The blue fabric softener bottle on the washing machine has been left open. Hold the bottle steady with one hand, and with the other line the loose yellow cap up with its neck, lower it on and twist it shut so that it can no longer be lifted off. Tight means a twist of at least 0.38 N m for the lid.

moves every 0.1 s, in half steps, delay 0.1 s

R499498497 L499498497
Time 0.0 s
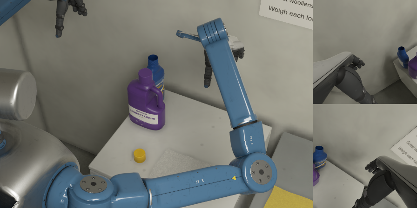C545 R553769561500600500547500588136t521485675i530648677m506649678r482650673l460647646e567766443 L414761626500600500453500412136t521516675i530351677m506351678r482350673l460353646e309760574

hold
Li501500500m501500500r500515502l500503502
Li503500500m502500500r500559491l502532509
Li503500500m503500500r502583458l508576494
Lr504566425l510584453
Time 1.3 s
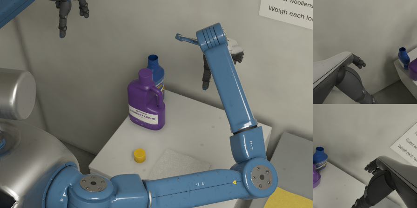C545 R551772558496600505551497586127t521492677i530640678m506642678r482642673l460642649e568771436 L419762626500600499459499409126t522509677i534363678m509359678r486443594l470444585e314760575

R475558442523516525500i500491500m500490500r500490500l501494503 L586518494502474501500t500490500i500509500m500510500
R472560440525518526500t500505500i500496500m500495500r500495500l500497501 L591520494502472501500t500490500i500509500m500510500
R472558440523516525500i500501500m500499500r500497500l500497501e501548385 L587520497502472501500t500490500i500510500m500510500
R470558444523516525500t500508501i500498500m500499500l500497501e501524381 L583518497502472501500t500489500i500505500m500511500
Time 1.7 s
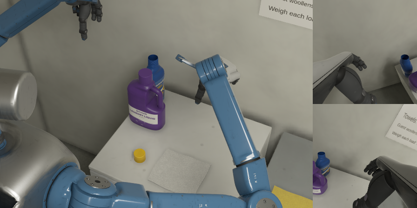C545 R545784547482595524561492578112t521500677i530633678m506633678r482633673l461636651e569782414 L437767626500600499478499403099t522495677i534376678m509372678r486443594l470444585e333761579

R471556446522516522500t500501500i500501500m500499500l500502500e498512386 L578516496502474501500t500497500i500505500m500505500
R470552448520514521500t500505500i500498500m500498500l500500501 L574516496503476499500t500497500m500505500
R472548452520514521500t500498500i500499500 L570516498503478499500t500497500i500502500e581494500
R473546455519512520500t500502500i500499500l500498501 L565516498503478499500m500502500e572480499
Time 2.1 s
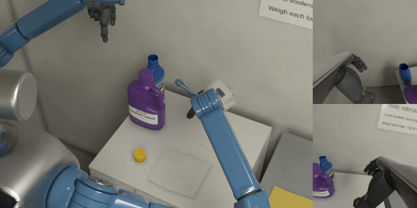C545 R539795538472587541571490570106t521504677i530632678m506632678r482632673l461635652e568784390 L453771626500600499495499400087t522489677i534380678m509380678r486443594l470444585e351760580

R474544457517512519500t500497500l500498501 L561514498502480501500i500502500m500501500r500500499l500500499e567468499
R474542460515512518500l500499501 L556512499502482501500t500501500i501500500r500499500e565478496
R475540463514510515500 L551512499503482499500t500499500i500499500m501500500r500500501e567490492
R479538465514510515500 L549512498503482499500i500499500r500500501l501500500
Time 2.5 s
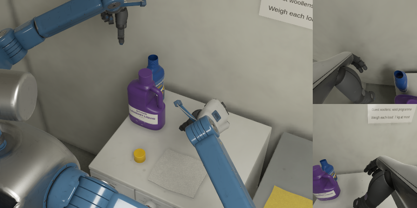C545 R534802531467578553577490563108t521502677i530632678m506631678r482632673l461633653e565783376 L464773626499600499508499400085t522488677i534381678m509381678r486443594l469444584e361755580

R479538465514510515500 L548512497501484498500
R479536465513510514500 L548514497501484498500m499500500
R478534467514510512500 L545514498503484499500
R479534468514510512500e474524457 L545514498502484501500
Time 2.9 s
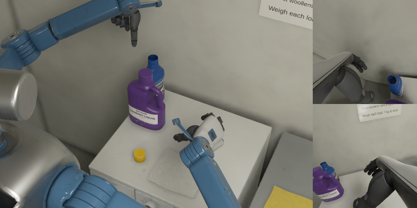C545 R530810524463567564583492556108t521502677i530632678m506631678r482632673l461632653e560783361 L476777625500600499522499402085t522487677i534380678m509381678r486443594l470444584e377755576

R478538467514510512500 L545516498502486501500e561488482
R478536467513510514500 L545518498503484499500e554478482
R478538467514510515500 L542520499503484499500e554470482
R476538466515510513500 L543524497501486498500e555470481
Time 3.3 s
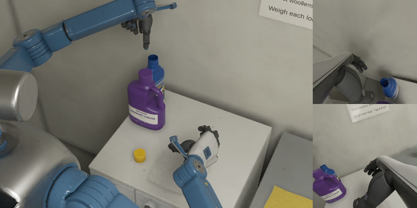C545 R526817518462557573587495549108t521502677i530632678m506631678r482632673l461632653e551792350 L486781625499600499533500405085t522487677i534380678m509381678r486443594l470444584e389751573

R473542462516510516500 L542532499501490498500e552470481
R473542462516512516500 L538538499501494498500e538478482
R478536469514510512500 L522536499e525492489
R484522479509508508500 L507526500e513506494
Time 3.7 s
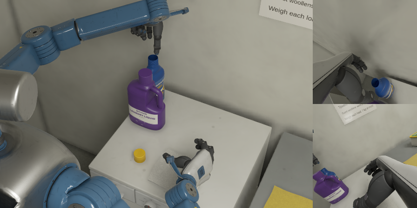C545 R521825511463545582591499542108t521502677i530632678m506631678r482632673l461632653e531808338 L494789625499600499538500407085t522487677i534380678m509381678r486443594l470444584e396746570

R490510490 L497512501e506510497
L497504501
L498498499
hold
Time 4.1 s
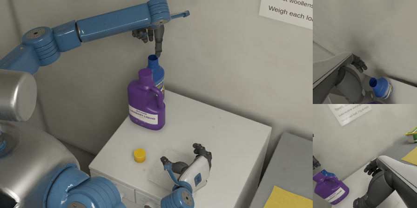C545 R520827510464542583592500540108t521502677i530632678m506631678r482632673l461632653e527811337 L495791626500600500537500407085t522487677i534380678m509381678r486443594l470444584e396747570

hold
hold
R494496499 L492496498
R494494499 L490496497
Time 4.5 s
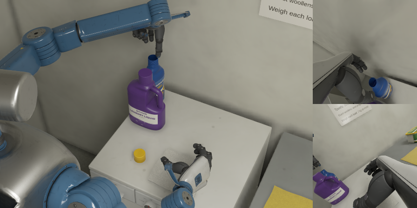C545 R520827510464542583591500540108t521502677i530632678m506631678r482632673l461632653e527811337 L495791625500600500537500407085t522487677i534380678m509381678r486443594l470444584e396747570

hold
R497496498 L497496498
hold
hold
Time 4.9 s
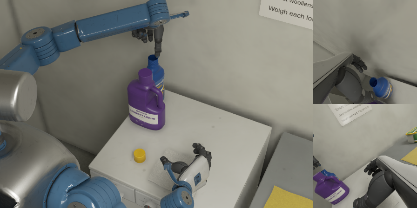C545 R520826510464543583591500540108t521502677i530632678m506631678r482632673l461632653e527811337 L494791625500600500537500407085t522487677i534380678m509381678r486443594l470444584e395747570

L497518501t500498500i500503500m500502500
L497538505t500496500i500505500m500505500
L499558506t500496500i500505500
L500562507503500499500t499496500i500505500m500505500
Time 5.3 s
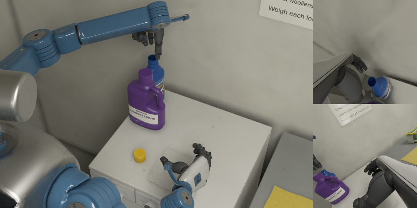C545 R520826510464543583591500540108t521502677i530632678m506631678r482632673l461632653e527811337 L494796626500600499537500407078t522484677i534384678m508384678r486443594l470444584e396749570

L499562502t499496500i500505500m500505500
L497552501t500496500i500505500m500505500
L496534500t500496500i500505500m500505500e505516496
L497522498t500496500i500505500m500505500e505508496
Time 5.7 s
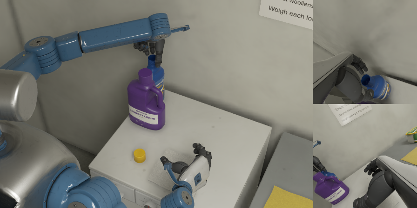C545 R520826510464543583591500540108t521502677i530632678m506631678r482632673l461632653e527811337 L495808627499600500537501407067t521479677i534390678m508390678r486443594l470444584e396757570

L497508498t500496500i500505500m501505500
Lt500496500i500505500m501505500
Lt500495500i500505500m500505500
Lt500495500i500505500m500505500
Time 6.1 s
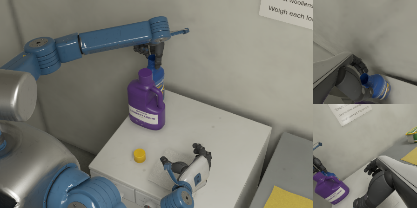C545 R520826510464542583591500540108t521502677i530632678m506631678r482632673l461632653e527810336 L495810627500600501537501407056t521474677i534397678m509397678r486443594l470444584e395758570

Lt500495500i500505500m500505500
Lt500495500i500505500m500505500
Lt500495500i500505500m500505500
Lt500495500i500505500m500505500
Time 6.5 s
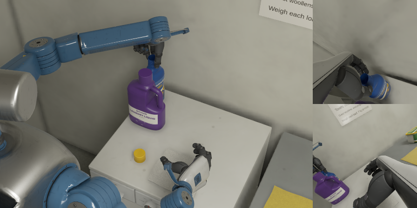C545 R520826510464543583591500540108t521502677i530632678m506631678r482632673l461632653e527810337 L495810627500600501537501407041t522467677i534405678m509404678r486443594l470444584e395758570

Lt500495500i500505500m500505500
Lt500499500i500505500m500500499
Lt500494499i500502500m500503499r500500499
Lt501482496i499507498m499508497r500500496l500500497
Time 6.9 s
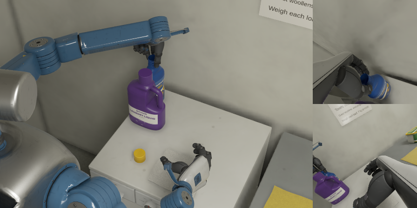C545 R520826510464543583591500540108t521502677i530632678m506631678r482632673l461632653e527810337 L495810627500600501537501407037t522466677i534408679m509406678r486443594l470444584e395757570

Lt501476494i498510497m499511497l501500496
Lm499511496r500500496
Lt502477494i498511497m500512496r500500496l501499496
Lr500500496
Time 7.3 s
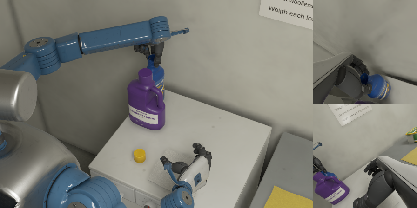C545 R520826510464543583591500540108t521502677i530632678m506631678r482632673l461632653e527810337 L495810627500600501537501407034t521463677i533409678m509407678r486443589l470444580e395758570

Lr500499496l500499497
L498490499r500499496l500499497
L503480499
L516468493t502476494r499499496l500499497
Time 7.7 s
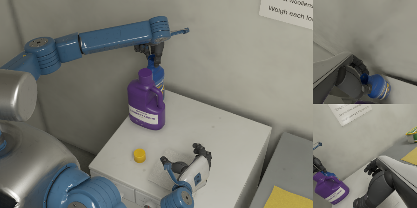C545 R520826510464543583591500540108t521502677i530632678m506631678r482632673l461632653e527811337 L495810627500600500537501407034t522464677i533409678m509407678r486442584l470442575e396757569

L531460486500504500500t502473493i498513496m499514495l500499497
L544464475500516500500t502470491i498514495m499515494r500499497
L552476470501528498500t502469490i498515495m499516494r500498498l500499499
L556488467501534498500e520494489
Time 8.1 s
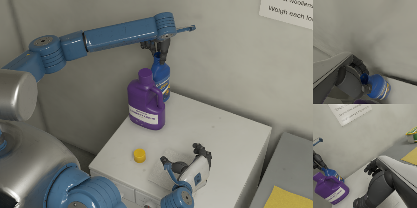C545 R520826510464542583591500540108t521502677i530632678m506631678r482632673l461632653e527810336 L504804623499600500527500404034t521463677i533409678m508407678r486441580l469441573e401754567

L559492465501536498500r499498499e523492488
L561492461501538498500
L562494460501540498500
L560492456499540497500
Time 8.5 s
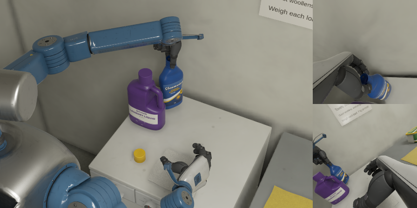C545 R520826510464542583591500540108t521502677i530632678m506631678r482632673l461632653e527811337 L517804616499600500501500400034t521463677i534409678m508407678r485440580l469440572e405753565

L557494449499538497500
L547492442500538496500e507506495
L536494437500538496500e495506501
L523492432499538497500e485510505
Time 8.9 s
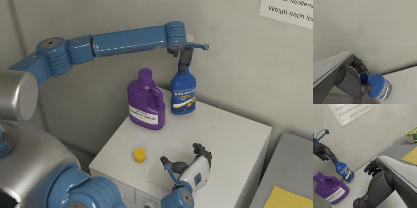C545 R520826510464542583591500540108t521502677i530632678m506631678r482632673l461632653e527811337 L527804606499600500477500403034t521463677i534409678m508407678r485439580l469440572e407754564

L512494426499538497500e483512509
L504494424499538497500e477512512
L496494422498540499500e474514513
L489496422498540499500e469516514
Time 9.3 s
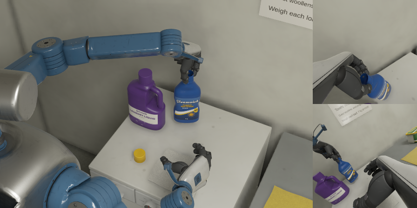C545 R520826510463542583591500540108t521502677i530632678m506631678r482632673l461632653e527810337 L530804591500600501452501412034t521463677i534409678m508407678r485439580l469440572e403755566

L485496422498538499500e467516513
L475494426497538501500e464514514
L473492427496538500500e464512514
L470494428496538500500e464510514
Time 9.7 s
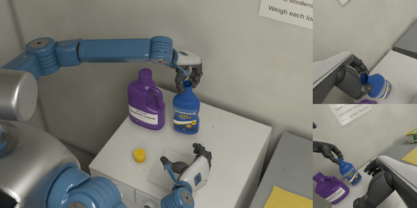C545 R520826510463542583591500540108t521502677i530632678m506631678r482632673l461632653e527810337 L528804576500600502430501429034t521463676i534409678m508407678r485439580l469440572e395758569

L468494427497538501500
L468496427497540501500
L468496427497540501500
L467494428496538500500
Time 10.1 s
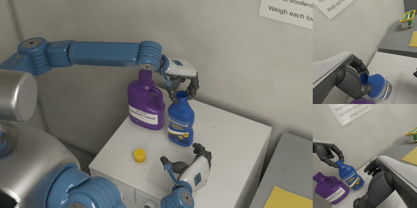C545 R520826510463542583591500540108t521502677i530632678m506631678r482632673l461632653e527811337 L522804561500600501413501451033t521463676i534409678m508407678r485439580l469440572e388760572

L467494428497538501500e475508507
L466494427497538501500e478506506
L467496428497538501500e484506504
L469498434497536501500e487512502
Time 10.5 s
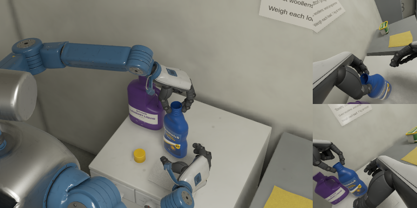C545 R520826510463542583591500540108t521502677i530632678m506631678r482632673l461632653e527810337 L516804546501600501403501476033t521463676i534409678m508407678r485439580l469440572e382762574

L472500440497532501500e490510501
L477504452497526501500e493510500
L481510464497522501500e496510500
L486516476
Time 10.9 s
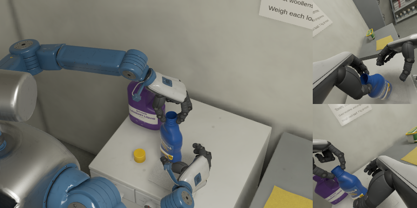C545 R520826510464542583591500540108t521502677i530632678m506631678r482632673l461632653e527811337 L512805535501600501400501497033t521463676i534409678m508407678r485439580l469440572e379764575

L488516484497506501500
L492514491
L494508494
L497502498
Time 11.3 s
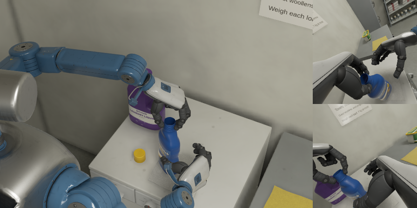C545 R520826510464543583591500540108t521502677i530632678m506631678r482632673l461632653e527811337 L510809532500600500400500502033t521463676i534409678m508407678r485439580l469440572e378766574

L497500498
hold
hold
R489504515m500498500r500498500l500498501
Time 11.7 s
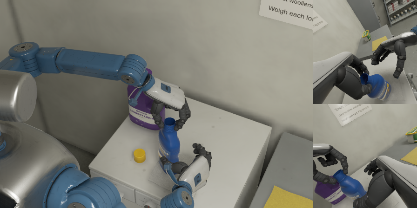C545 R520826510464543583591500540108t521502677i530632678m506631678r482632673l461632653e527811337 L510809532500600500400500502033t521463676i534409678m508407678r485439580l469440572e378767574

R479512529t500504500i500497500m500495500r500495500l500495502
R472518544502498501500m500495500r500495500
R470520548i500496500m500495500r500495500l500496501
R471522550t500503500i500496500m500495500r500495500l500496500e491550560
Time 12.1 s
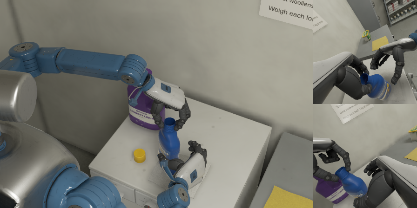C545 R516830518463542583591500541100t521505677i530628678m506626678r482627673l461626655e525820345 L510809532500600500400500502033t521463676i534409678m508407678r485439580l469440572e378767574

R471522550t500503500m500495500r500495500l500496500e489548560
R476522546t500504500i500496500m500495500r500495500l500496500e489544556
R479518536t500504500i500496500m500495500r500495500l500496500
R485512526t500504500i500496500m500495500r500495500l500496500
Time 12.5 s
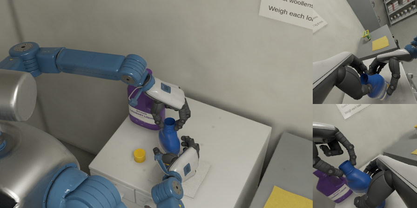C545 R511835527463541583591500541092t521509677i530624678m506620678r482621673l461620655e522828354 L510809532500600500400500502033t521463676i534409678m508407678r485439580l469440572e378766574

R488506516t500504500i500496500m500495500r500495500l500497500
R493502508t500504500i500496500m500495500r500495500l500496500
R496500502t500504500i500496500m500495500r500495500
Rt500504500i500496500m500495500r500495500l500497500
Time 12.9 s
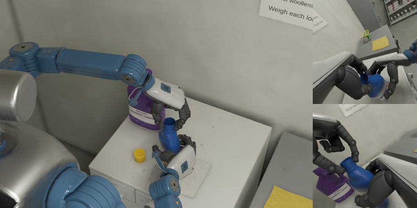C545 R510836530463542583591500541079t521514677i530618678m506612678r483613673l461615655e520832359 L510809532500600500400500502033t521463676i534409678m508407678r485439580l469440572e378766574

Rt500504500i500495500m500495500r500495500l500496500
Rt500504500i500495500m499500500r500495500
Rt500505500i500495500m500501500r500495500l500496500
Rt500505500i500495500r500495500l500496500
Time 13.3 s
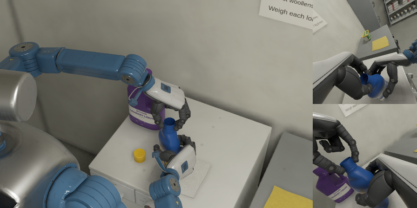C545 R510836530463542583591500541071t521520677i530612678m505611678r483607673l461610655e520832359 L510809532500600500400500502033t521463676i534409678m508407678r485439580l469440572e378766574

Rt500505500i500495500r499500500l500496500
Rt500505500i500500499r500501500l500496500
Rt500505500i500501500l500496500
Rt500505500l500496500
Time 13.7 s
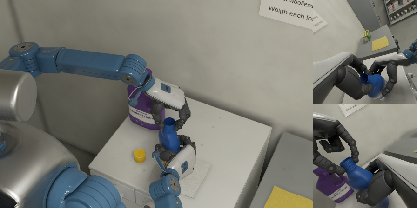C545 R510836530463542583591500541065t522525677i530611678m506612678r482607673l461606655e521832359 L510809532500600500400500502033t521463676i534409678m508407678r485439580l469440572e378766574

Rt500505500l500496500 Lt502470491i498515495m500516494
Rt500504499i500497499m500498499r500499500l500505500
Rt501515497i500491499m500495499r500497499
Rt502526494i500486498m500492498r500496499
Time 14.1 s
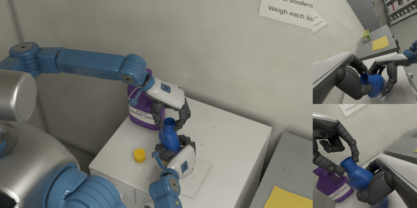C545 R510836530463542583591500541062t522528677i530611678m506611678r482608673l461606655e520832359 L510809532500600500400500502033t521463676i534409678m509407678r485439580l469440572e378766574

Rt502529493i500484498m500492498r500496499
Rt502529493i499483498m500491498
Rl500499500
hold
Rt502529493r500496500
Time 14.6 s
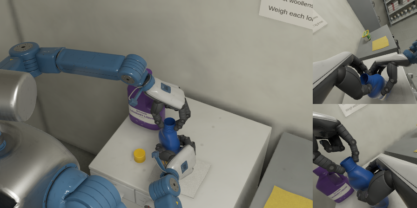C545 R510836530463542583591500541059t522529676i529610678m506610678r482606673l461607655e520832359 L510809532500600500400500502033t521463676i534409678m509407678r485439580l469440572e378766574

R499498497
hold
hold
R499498497
hold
hold
L497494498
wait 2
Rt501529493r501495499
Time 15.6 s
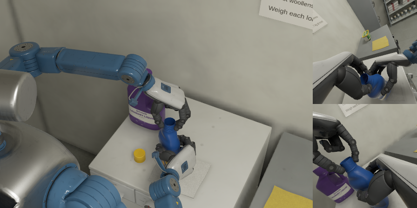C545 R510836530463542583591500541059t522529676i529610678m506610678r482606673l461607655e520832358 L510809532500600500400500502034t521463676i534409678m509407678r485439580l469440572e379766574

hold
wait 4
L497498498t502476494i498513496m500513495
L496500500t500491498i499505499m500505498r501500500l499500500
L496502500t500501500i500499500m499500500
